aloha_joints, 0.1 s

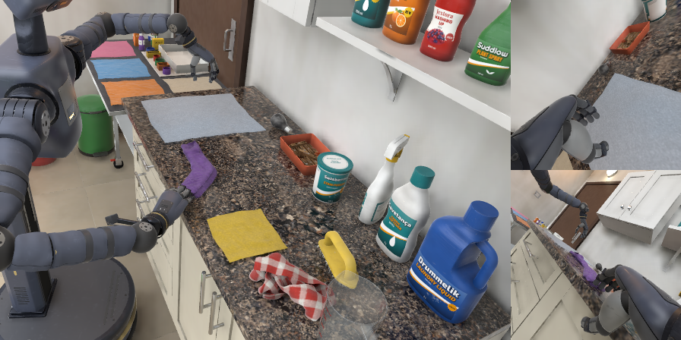R joints 0 75 -26 113 161 -34 -105, 426 -214 721, 29 61 -74, 31 67 67, 63, tips 15 8 124, 21 86 125, 4 85 125, -13 86 122, -28 88 109. L joints 93 81 -80 110 79 -68 26, 517 396 867, 0 0 -100, -100 8 0, 45, tips 15 -17 124, 21 -76 125, 4 -77 125, -13 -77 122, -28 -78 109. Torso joints 675. Base. Camera 434 -1147 1509, 18 81 -56, 98 -13 12
[1.623, 1.418, -1.400, 1.913, 1.382, -1.191, 0.448, 0.46, 0.015, -0.017, 0.124, 0.021, -0.076, 0.125, 0.004, -0.077, 0.125, -0.013, -0.077, 0.122, -0.028, -0.078, 0.109, -0.007, 1.303, -0.454, 1.970, 2.810, -0.591, -1.834, 0.65, 0.015, 0.008, 0.124, 0.021, 0.086, 0.125, 0.004, 0.085, 0.125, -0.013, 0.086, 0.122, -0.028, 0.088, 0.109, 0.675, 0.000, 0.000, 0.000]

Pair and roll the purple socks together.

[1.625, 1.417, -1.399, 1.912, 1.384, -1.194, 0.448, 0.46, 0.015, -0.017, 0.124, 0.021, -0.077, 0.125, 0.004, -0.077, 0.125, -0.013, -0.077, 0.121, -0.028, -0.078, 0.109, 0.144, 1.380, -0.549, 2.047, 2.592, -0.518, -1.542, 0.65, 0.015, 0.008, 0.124, 0.021, 0.086, 0.125, 0.004, 0.086, 0.125, -0.013, 0.086, 0.121, -0.027, 0.088, 0.109, 0.674, 0.000, 0.000, 0.000]
